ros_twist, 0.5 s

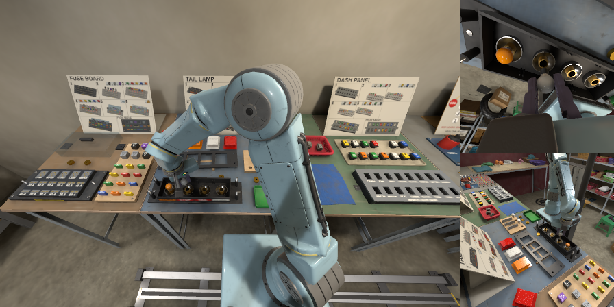R 325 379 88, 0 0 -100, 57 -82 0, 24. Base. Camera 18 186 615, 66 1 -76, 2 -100 0

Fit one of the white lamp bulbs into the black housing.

twist: {linear: {x: 0.000, y: 0.000, z: -0.054}, angular: {x: 0.00, y: 0.00, z: 0.00}}
gripper: {position: 0.014}
cmd_vel: {linear: {x: 0.000, y: 0.000}, angular: {z: 0.000}}
